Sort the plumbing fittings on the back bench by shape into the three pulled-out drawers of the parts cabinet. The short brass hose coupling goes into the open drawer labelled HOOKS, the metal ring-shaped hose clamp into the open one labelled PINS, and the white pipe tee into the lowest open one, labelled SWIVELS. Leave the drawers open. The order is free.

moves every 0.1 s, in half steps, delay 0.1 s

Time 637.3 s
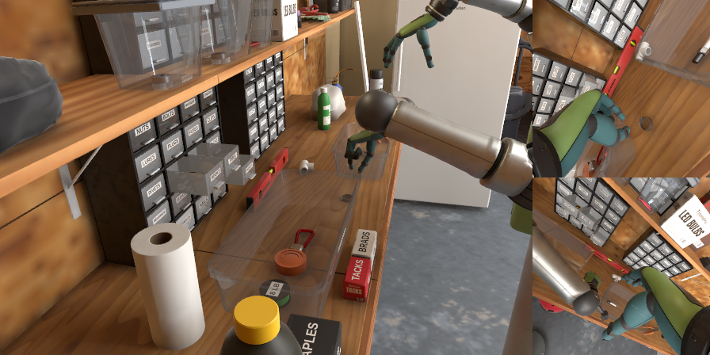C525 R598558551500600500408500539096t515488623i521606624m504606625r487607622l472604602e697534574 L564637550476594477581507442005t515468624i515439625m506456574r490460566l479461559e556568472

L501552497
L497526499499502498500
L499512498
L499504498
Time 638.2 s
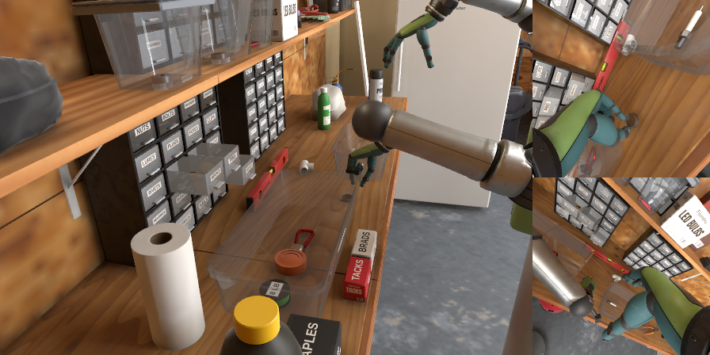C525 R598558551500600500408500539096t515488623i521606624m504606625r487607622l472604602e697534574 L564648549476594476580505440005t515468624i515439625m506456574r490460566l479461559e555575475

L488546490
L490540491
L493526494e498508501
L496514495
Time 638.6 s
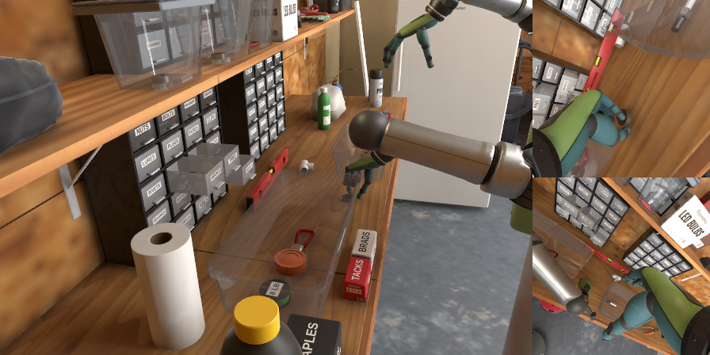C525 R598558551500600500408500539096t515488623i521606624m504606625r487607622l472604602e697534574 L561658547476594476580505440005t515468624i515439625m506456574r490460566l479461559e553580475

L499506498
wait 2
Lt500498500i500502500
Lt500496500i500504500
hold
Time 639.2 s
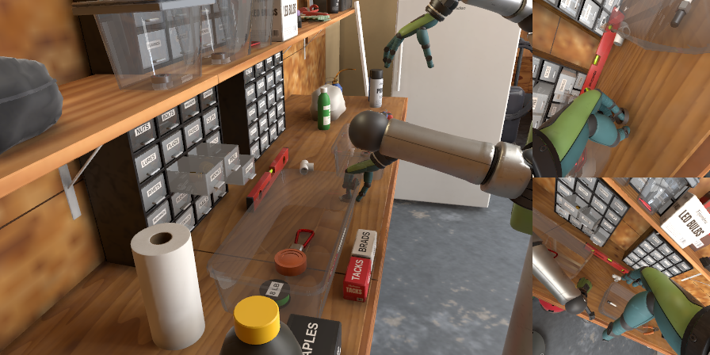C525 R598558551500600500408500539096t515488623i521606624m504606625r487607622l472604602e697534574 L561659547476594476580505440004t515467624i516440625m506456574r490460566l479461559e553580475

Lt501496500i501505500
Lt501496500i501505500
Lt501496500
Lt501495500i500505500
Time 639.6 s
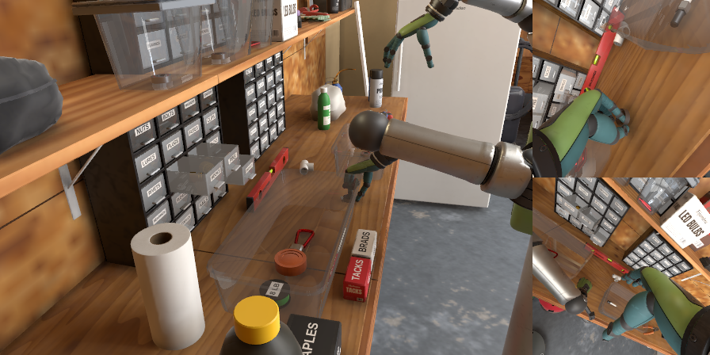C525 R598558551500600500408500539096t515488623i521606624m504606625r487607622l472604602e697534574 L561659547476594476580505440000t514463624i516445626m506456574r490460566l479461559e553580475

Lt501495500
Lt501497500
Lt502492497i502508497m500500499r500500499l500500499
Lt503485494i503516493m500500497r500500497l500500497
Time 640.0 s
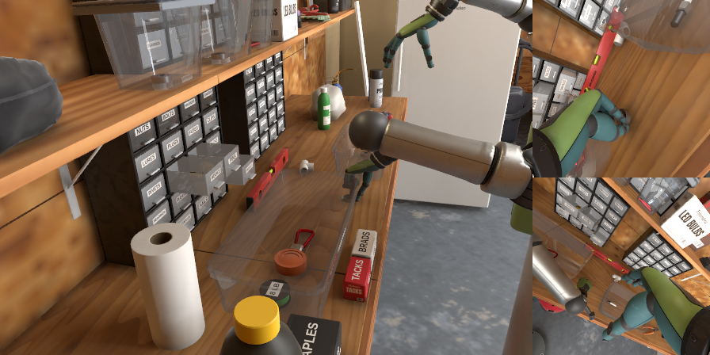C525 R598558551500600500408500539096t515488623i521606624m504606625r487607622l472604602e697534574 L561659547476594476580505440000t514462625i516447626m506456574r490460566l479461559e553580475

Lt503478491i504521490l501500497
L500500500m500500497r500500497
L503480501m500500497r500500497l501499498
L504454505501502502500t504482493i503516493m500500497l500500498
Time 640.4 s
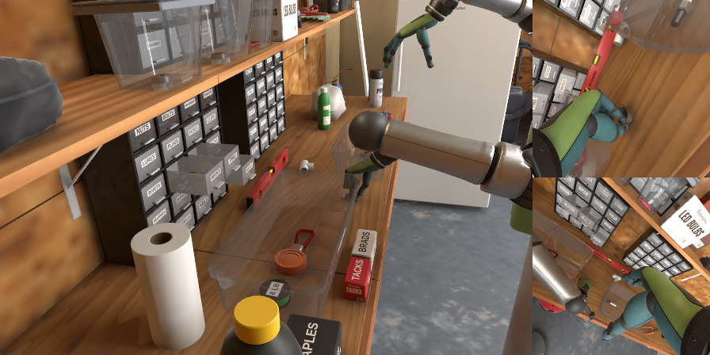C525 R598558551500600500408500539096t515488623i521606624m504606625r487607622l472604602e697534574 L561658547476594476580505440000t513460624i517449625m506456570r490460562l479461556e553580475

L503426508501504502500t504489496i502510496m500500497r500500497l500500498
L498404507501506502500t504491497i501508497m500500497r500500497l500500498e508446480
L484398502499506504500m500500497l500499498e505442468
L469400496499508504500m500500497r500499497l500499498e501452457
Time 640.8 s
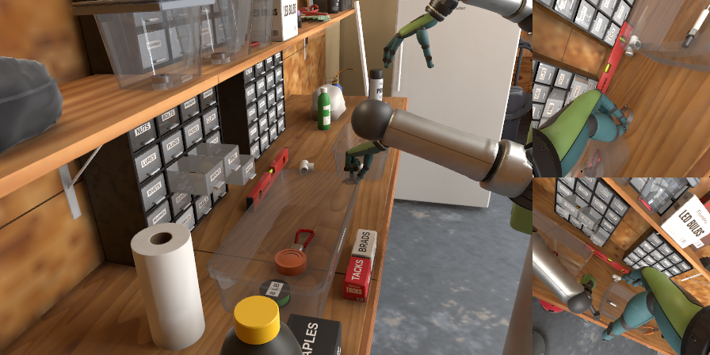C525 R598558551500600500408500539096t515488623i521606624m504606625r487607622l472604602e697534574 L560639548473593477577507437000t513460624i517448625m506456567r491460559l479460553e555570470

L449414489501508504500m500500497l500499498e492466443
L432424482501510504500e489476434
L419440476501510504500t504491497m500499498r499499499l500499499e485488431
L411452473501508504500e485498431
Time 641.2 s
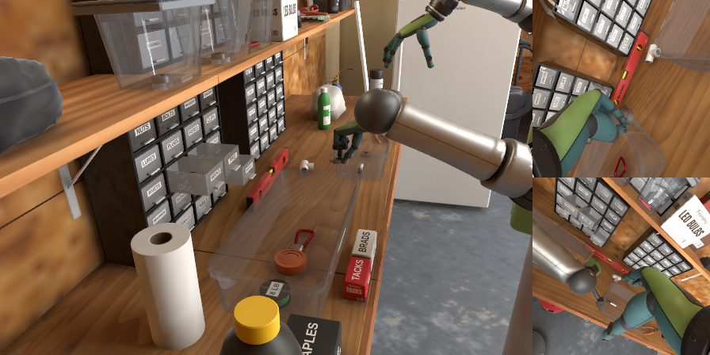C525 R598558551500600500408500539096t515488623i521606624m504606625r487607622l472604602e697534574 L546622544469593480572509432000t513460624i517448625m506456564r490459557l478459552e552564457

L405462469502508506500t504489496i502511496r499499499e486504433
L405468469502508506500t504490496i502510496r500498499e487508436
L405468469501508504500t504488496i502512495e489510440
L405468467501508504500t504486495i502515494e493512445
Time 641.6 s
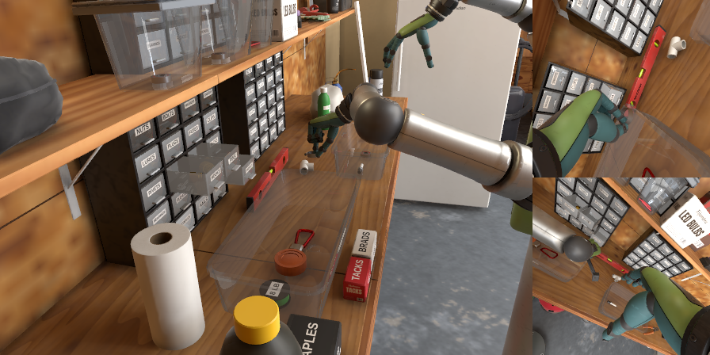C525 R598558551500600500408500539096t515488623i521606624m504606625r487607622l472604602e697534574 L528615538465592482568512428000t514460624i517448625m506455563r490458556l478458551e550565446

L405468467502508506500t505483494i503516493e495512451
L405468467502508506500t505481493i504518492e496512459
L405468469501508504500t505480492i504520491e496512465
L405468469501508504500e496512472
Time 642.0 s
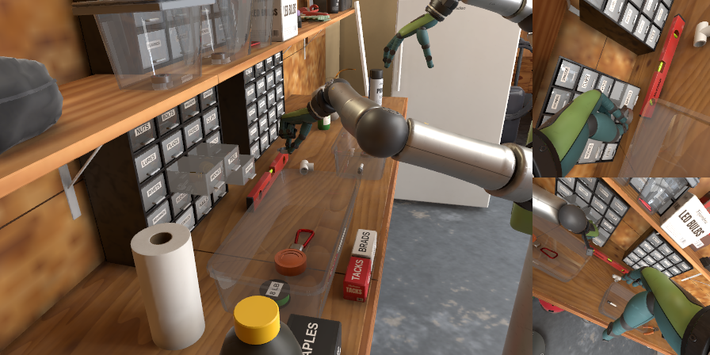C525 R598558551500600500408500539096t515488623i521606624m504606625r487607622l472604602e697534574 L507608531462591485563514424000t514460624i517449625m506455563r490457556l478458551e549568435

L404470469502508506500e497510480
L402470470504508505500e498510488
L402472476501506504500
L400476483501506504500
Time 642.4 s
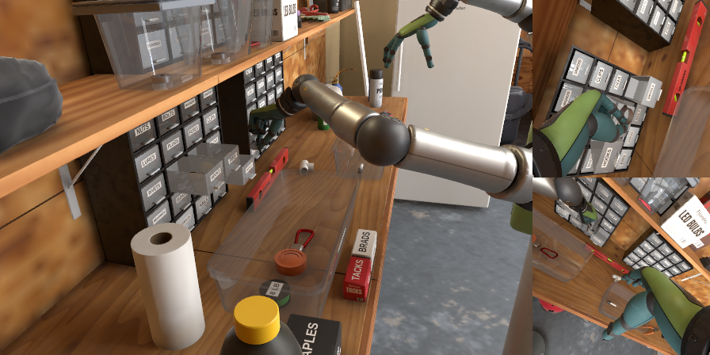C525 R598558551500600500408500539096t515488623i521606624m504606625r487607622l472604602e697534574 L486601524459590489559517421000t513460624i517449625m506455563r490457556l478458551e548570431

L398484495501508504500
L403490502501506504500
L426496508501504504500
L453500511
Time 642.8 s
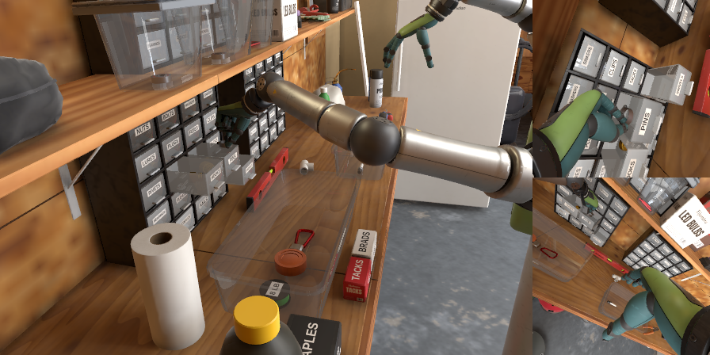C525 R598558551500600500408500539096t515488623i521606624m504606625r487607622l472604602e697534574 L463598523457590491554518418000t513460624i517449625m506455563r490457556l478458551e547574441

L476500509
L489500506
L496500501501500502500t505486495i502513494
Lt505491497i501508497l500500499
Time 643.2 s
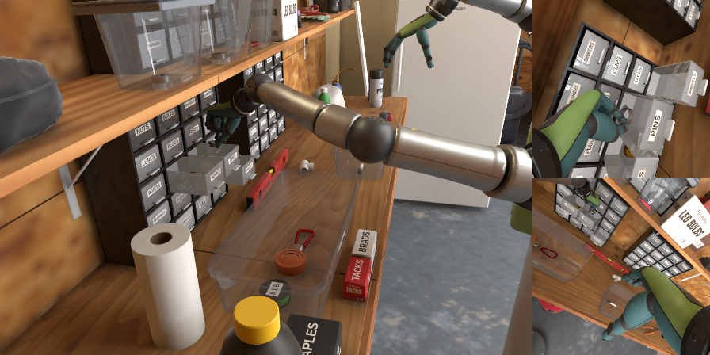C525 R598558551500600500408500539096t515488623i521606624m504606625r487607622l472604602e697534574 L460598525456590492554519418000t513460624i517449625m506455563r490457556l478458551e547575445

hold
hold
L492498507501502502500
L483498513
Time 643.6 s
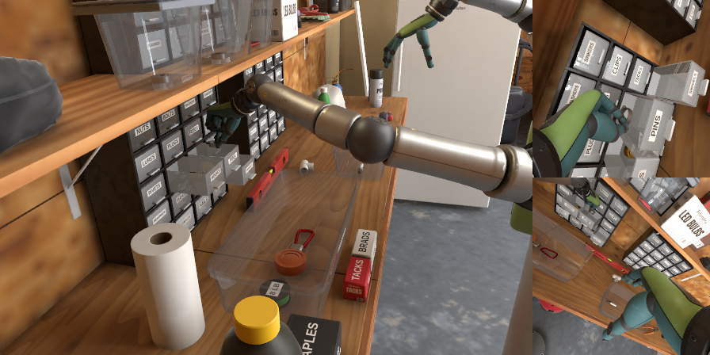C525 R598558551500600500408500539096t515488623i521606624m504606625r487607622l472604602e697534574 L459598525455589492553520418000t515460624i516448626m506455563r490457556l478458550e547575446

L483520513497498499500
L486544507494494496500
L487556505492494495500t504492497e502514535
L487554505492496495500
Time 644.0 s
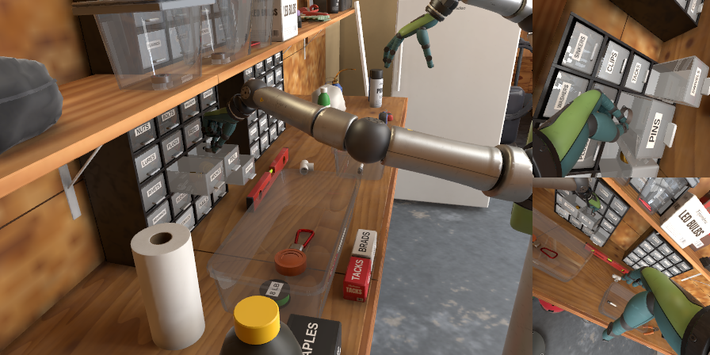C525 R598558551500600500408500539096t515488623i521606624m504606625r487607622l472604602e697534574 L456606527458590488556515418000t515460624i516448626m506455563r490457556l478458550e547578453

L489542506493496494500
L491534505494496496500t503491497
L492526503495498498500
L494516502t502493498i501507498
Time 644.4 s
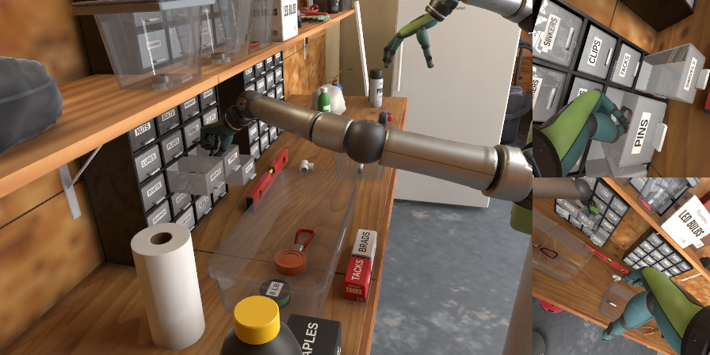C525 R598558551500600500408500539096t515488623i521606624m504606625r487607622l472604602e697534574 L454613528461591483558510419000t515460624i517448625m506455563r490457556l478458550e548581459

L498508501499500498500t501498499i500502499
Lt500501500i500499500
hold
Lt501502500i500498500
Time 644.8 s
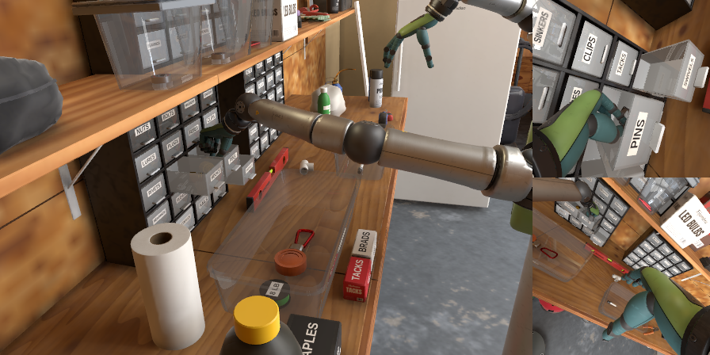C525 R598558551500600500408500539096t515488623i521606624m504606625r487607622l472604602e697534574 L453614528462591483558509419000t514462624i516447626m506455563r490457556l478458550e548582462

Lt501502500i500498500
Lt501503500i500497500
Lt500502500
Lt500501500i499497500m500502503r500501504l501502502
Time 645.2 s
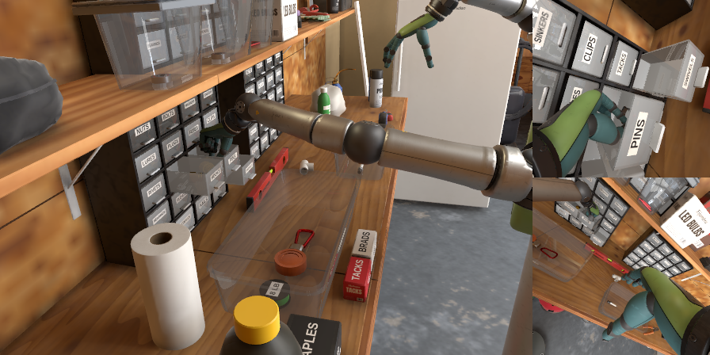C525 R598558551500600500408500539096t515488623i521606624m504606625r487607622l472604602e697534574 L453614528462591483558509419000t515464624i516445626m506455563r490457556l478458550e548582462

Lm500503505l501502505
Lm500500506r500502507l500501504
Li500499500m500500504r500500504l500501506
Lr500499503
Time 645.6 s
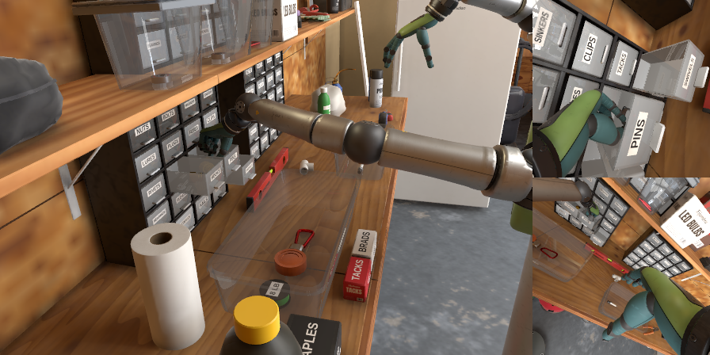C525 R598558551500600500408500539096t515488623i521606624m504606625r487607622l472604602e697534574 L453614528462591483558509419000t515465624i516442626m506457568r490459561l478460555e548582462

Lm500500502r500500502l501501504
Lm500500502
L500498500m500500502
L502490499501500502500m500500502r500501501
L504480499503502503500m500500502r500501501
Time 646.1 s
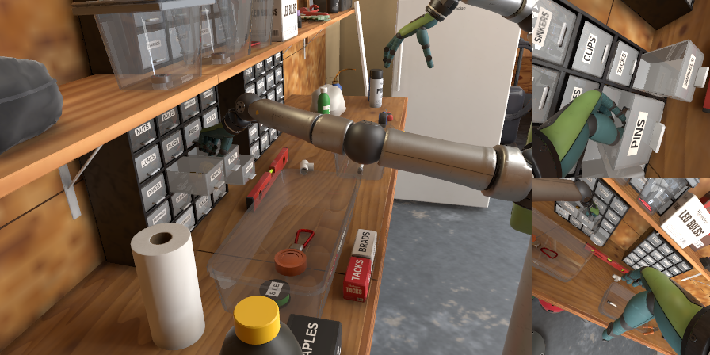C525 R598558551500600500408500539096t515488623i521606624m504606625r487607622l472604602e697534574 L453614528462591483558509419001t515465624i516442626m507457571r490459564l479461559e548582462

L509470495506502504500m500500502
L517464494506504504500m500500502r500500501
L520458491506504504500r500500501
L520454491508504505500
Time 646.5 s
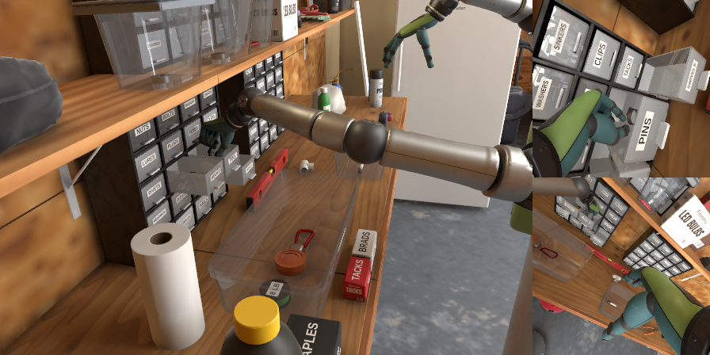C525 R598558551500600500408500539096t515488623i521606624m504606625r487607622l472604602e697534574 L456607527459590487556514418000t515465624i516442626m507457574r490460565l479461559e547578452

L519454493508504505500e501476455
L523458494508504504500e502476459
L548472497509498497500
L570492506513492489500
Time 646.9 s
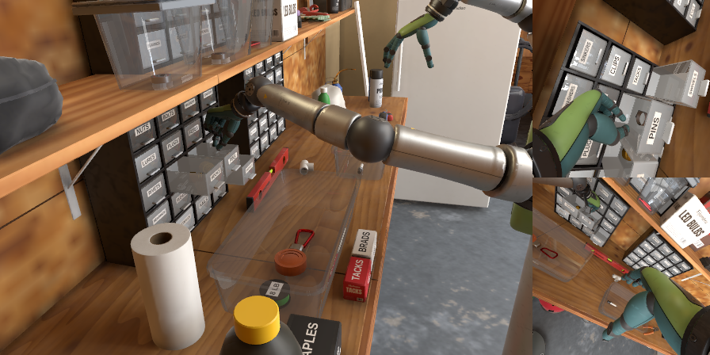C525 R598558551500600500408500539096t515488623i521606624m504606625r487607622l472604602e697534574 L460599526455589493553520418000t515465624i516442626m507457574r490460566l479461559e547574445

L577514531515488484500
L574528556518486479500t500503501i499496500
L567540571518486479500t500509501i499491500e502500529
L558542577518486479500t500514500i499486500e502502540
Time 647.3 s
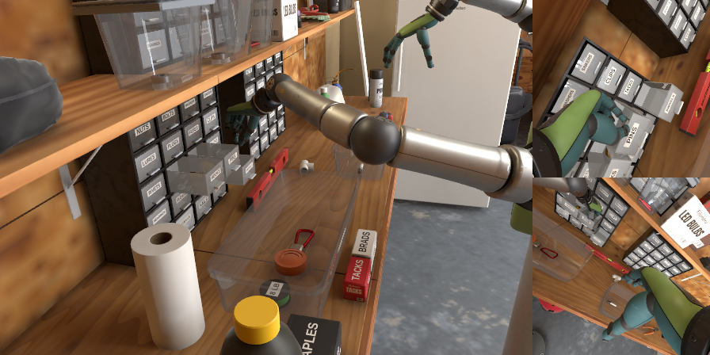C525 R598558551500600500408500539096t515488623i521606624m504606625r487607622l472604602e697534574 L476600532465594500562523425001t515465624i516441626m507457574r490460566l479461559e547573440

L556542577520488478500t500517500i500483500e501508544
L554544578520488478500t500518500i500482500e502512546
L554546578518486480500e503512550
L554544578518486480500
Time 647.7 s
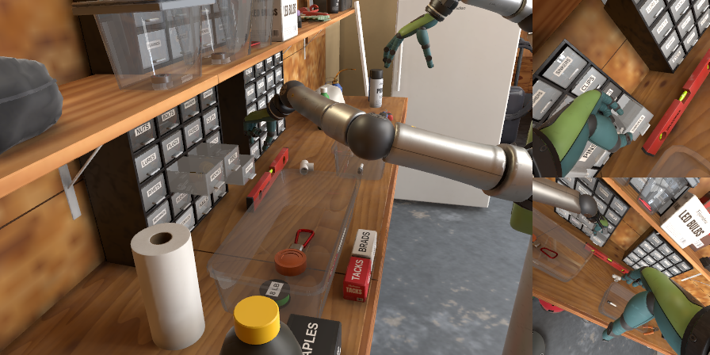C525 R598558551500600500408500539096t515488623i521606624m504606625r487607622l472604602e697534574 L489610550480597511573522435028t515483625i515423626m507457574r490460566l479461559e547574449

L556544577518486480500
L555544576518486480500
L555544576518486480500e512518555
L554544578518486479500e514518557
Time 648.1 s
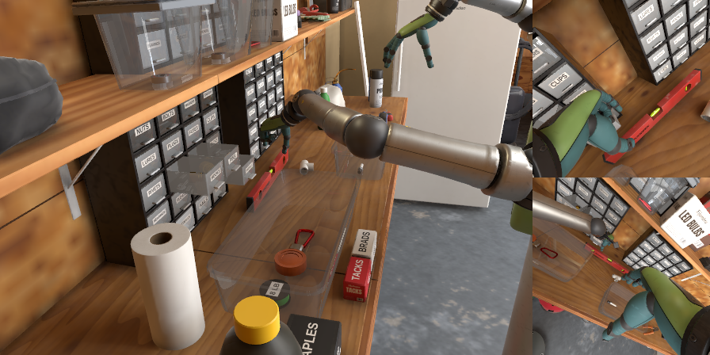C525 R598558551500600500408500539096t515488623i521606624m504606625r487607622l472604602e697534574 L501620567492597523582519446039t515490625i515417626m507457574r490460566l479461559e548578460

L554544578518486480500e515524558
L555546576518486480500e517530558
L555548574518488480500e519532557
L554550576518488480500
